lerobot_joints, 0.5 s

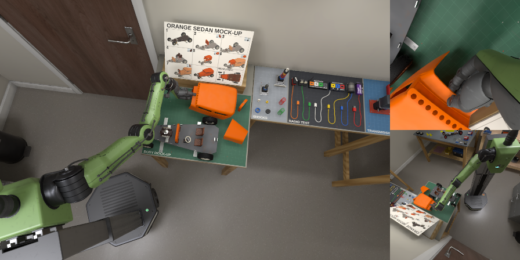R joints 33 45 48 -85 -98, 402 -708 979, -30 -91 -27, 9 26 -96, 0, tips 15 41 125, 24 55 125, 6 54 126, -10 42 56. Torso joints 794. Base. Camera -104 -553 2220, 25 -8 -97, -31 -95 0
{"j1.pos": 32.9, "j2.pos": 45.4, "j3.pos": 48.4, "j4.pos": -84.6, "j5.pos": -98.3, "grip.pos": 0, "thumb_x.pos": 14.8, "thumb_y.pos": 40.7, "thumb_z.pos": 124.7, "index_x.pos": 23.9, "index_y.pos": 54.5, "index_z.pos": 125.2, "middle_x.pos": 5.6, "middle_y.pos": 54.1, "middle_z.pos": 126.1, "ring_x.pos": -9.8, "ring_y.pos": 42.5, "ring_z.pos": 55.6, "t1.pos": 794.2, "forward.pos": 0.0, "left.pos": 0.0, "turn_left.pos": 0.0}

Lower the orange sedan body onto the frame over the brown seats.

{"j1.pos": 33.8, "j2.pos": 52.1, "j3.pos": 59.9, "j4.pos": -95.7, "j5.pos": -102.9, "grip.pos": 0, "thumb_x.pos": 16.8, "thumb_y.pos": 57.7, "thumb_z.pos": 118.4, "index_x.pos": 22.2, "index_y.pos": 47.1, "index_z.pos": 122.3, "middle_x.pos": 5.2, "middle_y.pos": 43.9, "middle_z.pos": 121.2, "ring_x.pos": -9.8, "ring_y.pos": 42.5, "ring_z.pos": 55.5, "t1.pos": 794.2, "forward.pos": 0.1, "left.pos": 0.0, "turn_left.pos": 0.0}
